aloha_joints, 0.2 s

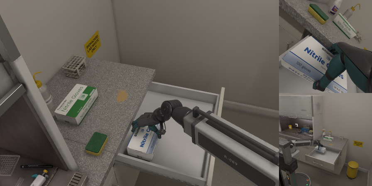R joints 33 79 29 26 -49 -45, 583 -256 123, 1 -1 -100, 100 1 1, 93, tips 15 -18 118, 21 112 114, 5 112 119, -12 113 116, -28 103 97. Torso joints 642. Camera 347 339 1015, 28 -66 -70, -94 -34 -6
[0.570, 1.375, 0.029, 0.446, -0.851, -0.786, 1.00, 0.015, -0.018, 0.118, 0.021, 0.112, 0.114, 0.005, 0.112, 0.119, -0.012, 0.113, 0.116, -0.028, 0.103, 0.097, 0.642]

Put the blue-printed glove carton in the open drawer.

[0.568, 1.304, 0.038, 0.476, -0.788, -0.829, 1.00, 0.014, 0.004, 0.123, 0.021, 0.098, 0.119, 0.005, 0.105, 0.121, -0.012, 0.108, 0.117, -0.028, 0.103, 0.097, 0.642]
